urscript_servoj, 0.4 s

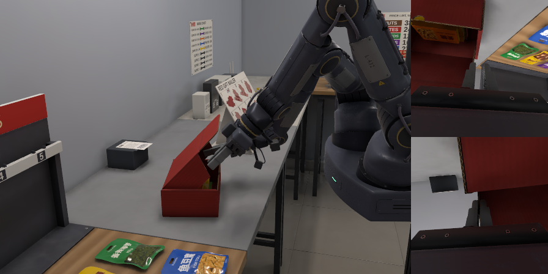R joints -58 83 -50 124 21 -59 37, 540 -104 110, 95 0 -30, 1 100 2, 2. L joints -4 33 13 124 -121 36 121, 511 129 162, 70 1 -72, -4 100 -3, 14. Torso joints 563. Base. Camera 455 1141 545, 7 -95 -29, -100 -7 -2
servoj([-1.0191, 1.4442, -0.8769, 2.1615, 0.3652, -1.0236, 0.6474]) # right
rq_move(249) # right
servoj([-0.0689, 0.5693, 0.2349, 2.1699, -2.1163, 0.6369, 2.1166]) # left
rq_move(224) # left
set_torso([0.563])
set_base([0.000, 0.000, 0.0000])

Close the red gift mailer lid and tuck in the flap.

servoj([-1.0171, 1.4416, -0.8755, 2.1586, 0.3548, -1.0152, 0.6476]) # right
rq_move(247) # right
servoj([-0.1209, 0.3905, 0.1189, 2.1318, -1.7658, 0.4311, 1.6387]) # left
set_base([0.000, 0.000, 0.0002])
